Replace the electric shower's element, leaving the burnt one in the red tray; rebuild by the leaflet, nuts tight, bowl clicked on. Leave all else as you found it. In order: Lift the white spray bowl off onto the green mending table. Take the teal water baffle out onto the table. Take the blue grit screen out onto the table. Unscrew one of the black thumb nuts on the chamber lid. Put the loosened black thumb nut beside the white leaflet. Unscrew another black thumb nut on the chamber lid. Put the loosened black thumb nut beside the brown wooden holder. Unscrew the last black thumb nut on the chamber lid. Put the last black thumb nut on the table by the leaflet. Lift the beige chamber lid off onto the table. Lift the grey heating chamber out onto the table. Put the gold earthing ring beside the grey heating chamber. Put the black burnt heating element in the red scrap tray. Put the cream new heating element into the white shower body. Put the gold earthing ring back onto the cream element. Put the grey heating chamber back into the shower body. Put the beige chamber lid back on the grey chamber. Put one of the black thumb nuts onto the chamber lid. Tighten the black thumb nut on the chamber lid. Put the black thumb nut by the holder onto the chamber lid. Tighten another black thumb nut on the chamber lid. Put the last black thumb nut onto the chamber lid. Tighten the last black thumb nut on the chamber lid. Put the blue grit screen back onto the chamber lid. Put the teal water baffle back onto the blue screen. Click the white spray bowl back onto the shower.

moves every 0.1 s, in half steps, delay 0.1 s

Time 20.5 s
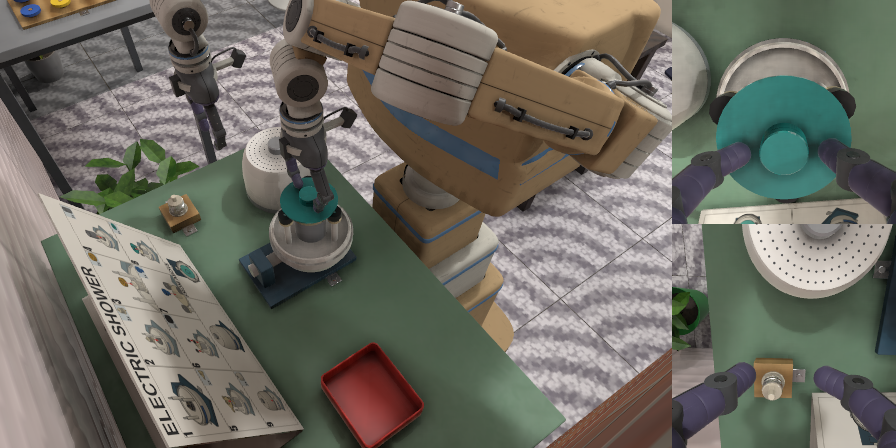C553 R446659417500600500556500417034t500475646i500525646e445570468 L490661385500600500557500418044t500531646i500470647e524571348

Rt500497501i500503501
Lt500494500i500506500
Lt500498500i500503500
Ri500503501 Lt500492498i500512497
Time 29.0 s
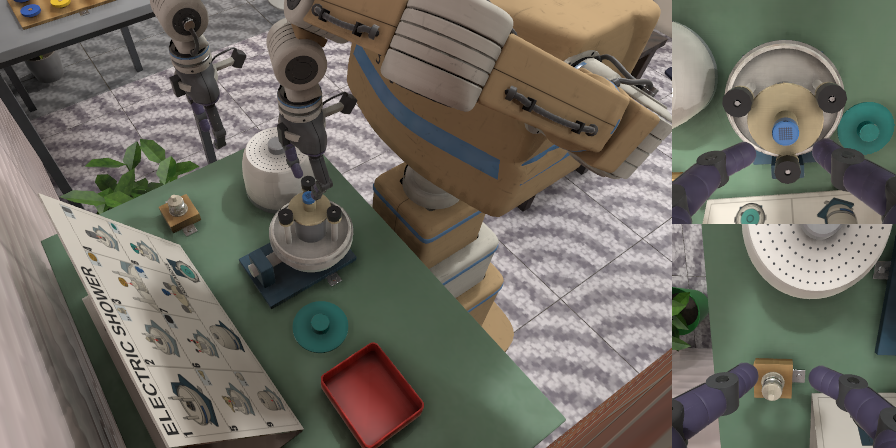C553 R446659417500600500556500417033t500475646i500524647e445570468 L489654386501600500557500418037t500527646i500474647e527567349

L502530498
L504536499
L504534500
L504522500
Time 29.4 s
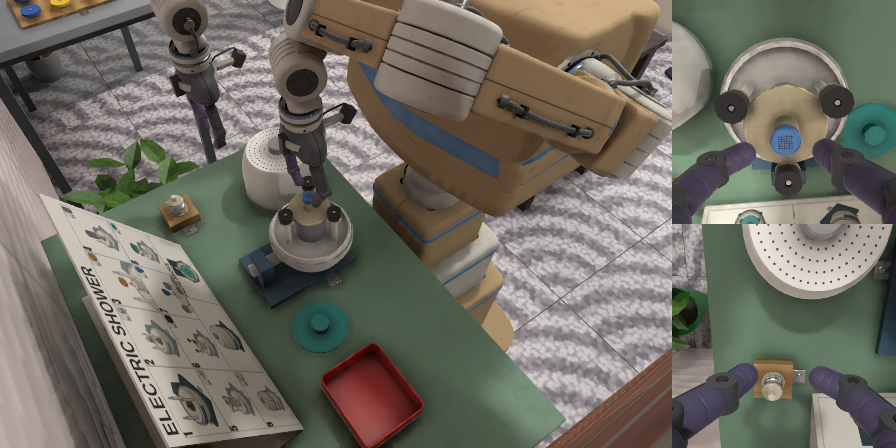C553 R446659417500600500556500417033t500475646i500524647e445570468 L489660385500600500556500417037t500527646i500474647e525570348

L502506500502500502500
hold
hold
hold
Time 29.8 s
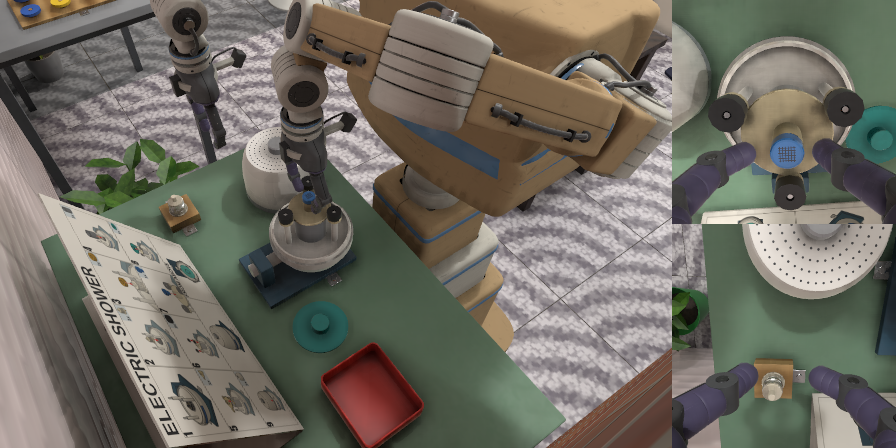C553 R446659417500600500556500417033t500475646i500524647e445570468 L489663385499600501556501417037t500527646i500474647e524572347

hold
Lt500488500i500512500
hold
Lt500498499i500503499
Lt500495498i500508497
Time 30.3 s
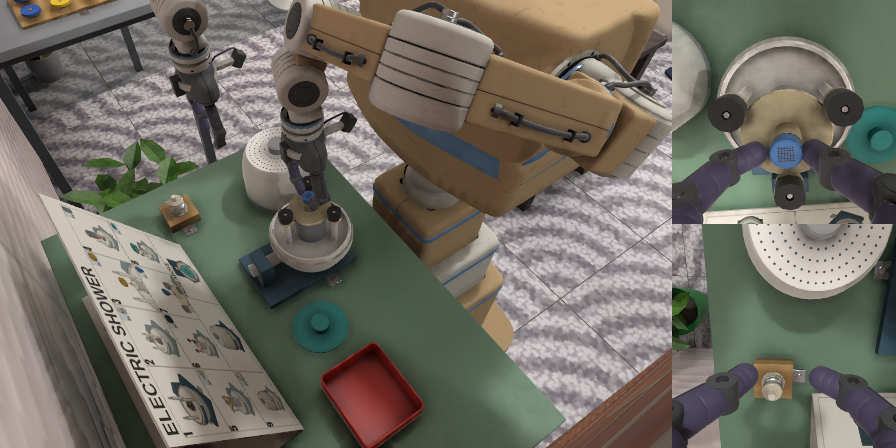C553 R446659417500600500556500417033t500475646i500524647e445570468 L489663385499600500556501417019t500519647i500483647e524572347

Lt500490496i500514494
Lt500485495i500520492
Lt500488496i500515495
Li500515494
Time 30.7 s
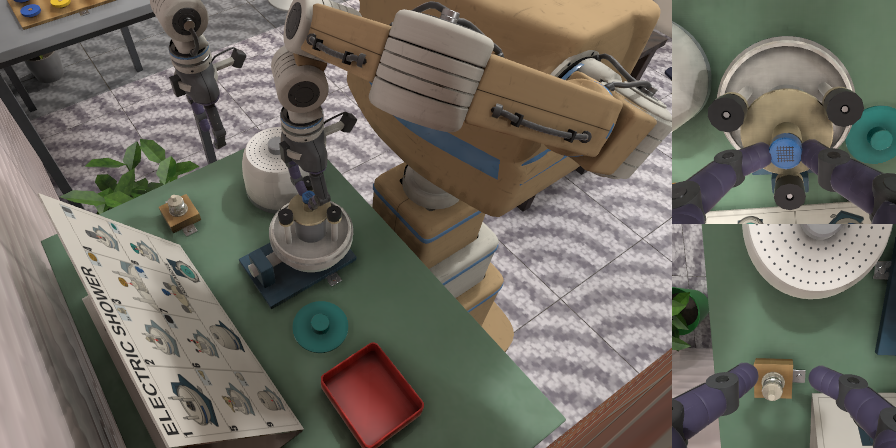C553 R446659417500600500556500417033t500475646i500524647e445570468 L489663385499600500556501417015t500518645i500485645e524572347

Lt500488495
Lt500487495i500516493
hold
hold
L504480500t500486495i500517493
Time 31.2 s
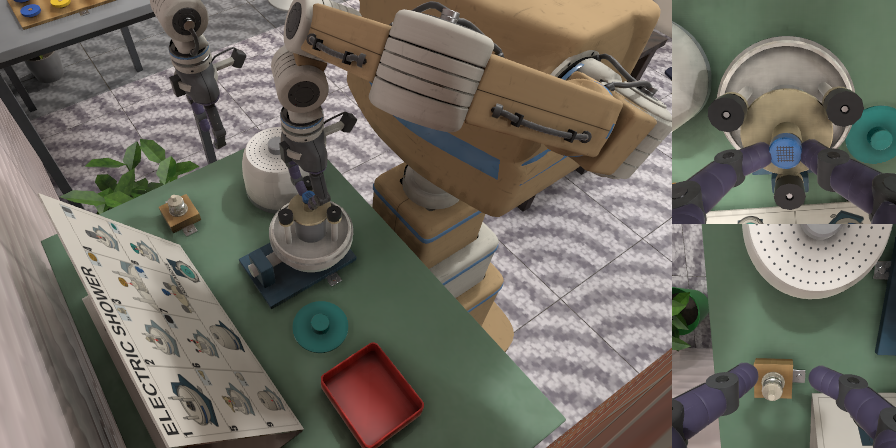C553 R446659417500600500556500417033t500475646i500524647e445570468 L489663385499600501556501417015t500517645i500485645e524572347

L504460499
L499446490t500486494i500518492
L493446475i500519492e522466499
L483466443
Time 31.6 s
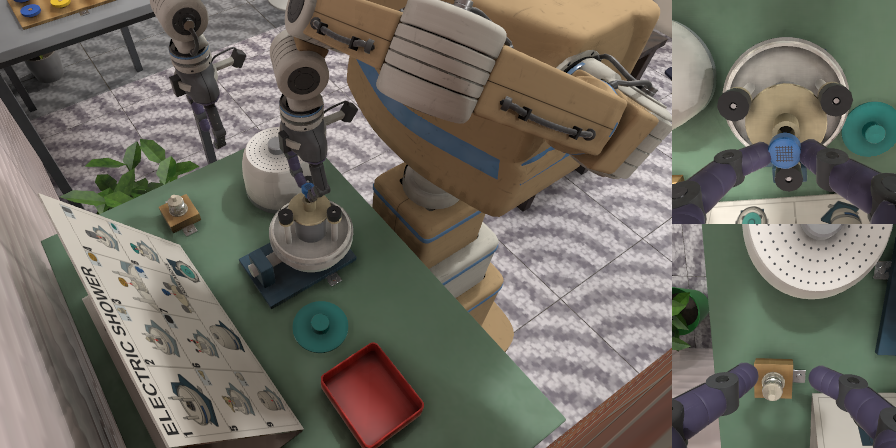C553 R446659417500600500556500417033t500475646i500524647e445570468 L489654384499600501556501417015t500517645i500485645e528566347

L473492414
L464512401
L464524399
L468536405
